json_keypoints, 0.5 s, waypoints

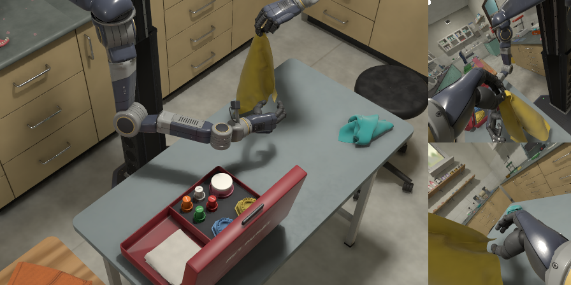R 451 103 977, -42 89 -17, 91 42 0, 35, tips 15 22 124, 24 72 125, 6 72 125, -10 40 66, -22 39 59. L 363 141 1212, -30 -21 -93, 32 90 -31, 0, tips 18 -44 122, 24 -58 125, 6 -56 125, -10 -43 56, -22 -42 51. Base. Camera 1255 -1076 2353, -45 50 -74, 74 67 0
{"right": {"points": [501.5, -4.1, 997.9, 426.3, 91.1, 977.1, 476.3, 114.6, 977.0], "thumb": [14.9, 21.7, 124.2], "index": [23.7, 71.6, 125.5], "middle": [6.2, 72.3, 125.3], "ring": [-9.8, 40.1, 65.7], "little": [-21.6, 38.9, 59.4]}, "left": {"points": [399.3, 167.1, 1324.0, 366.7, 150.3, 1209.3, 360.3, 132.4, 1215.5], "thumb": [17.8, -43.8, 122.0], "index": [24.2, -57.5, 125.3], "middle": [5.8, -56.1, 124.8], "ring": [-10.0, -43.3, 55.8], "little": [-21.9, -42.1, 51.0]}, "base": [0.0, 0.0, 0.000]}

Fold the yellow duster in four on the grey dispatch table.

{"right": {"points": [486.9, 31.4, 993.0, 415.7, 128.5, 972.2, 457.7, 148.2, 972.1], "thumb": [15.2, 25.4, 124.4], "index": [23.7, 68.9, 125.4], "middle": [6.2, 68.7, 125.1], "ring": [-9.8, 40.0, 65.7], "little": [-21.1, 39.7, 58.9]}, "left": {"points": [399.2, 167.1, 1324.1, 366.6, 150.4, 1209.4, 360.2, 132.5, 1215.6], "thumb": [17.8, -57.8, 116.0], "index": [22.0, -46.8, 121.2], "middle": [5.6, -47.9, 120.5], "ring": [-10.1, -43.6, 55.6], "little": [-21.3, -41.3, 51.6]}, "base": [0.1, 0.0, 0.000]}
